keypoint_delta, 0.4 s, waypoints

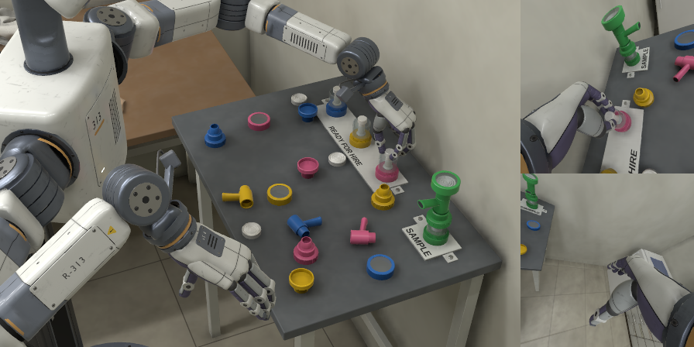R -58 867 732, 0 100 0, 99 0 -14, 96, tips 15 -12 123, 21 106 124, 4 106 125, -13 107 122, -28 104 102. L 275 1107 1338, -2 100 -2, -86 -1 51, 14, tips 15 -29 125, 24 -56 126, 6 -60 125, -10 -43 56, -22 -41 51. Base. Camera 1186, -1 66 75, 100 1 0

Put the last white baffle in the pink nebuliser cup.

R500500500 L500500500496501502504501497t500503500i500497500m500497500r500500500l500500500 B500500500
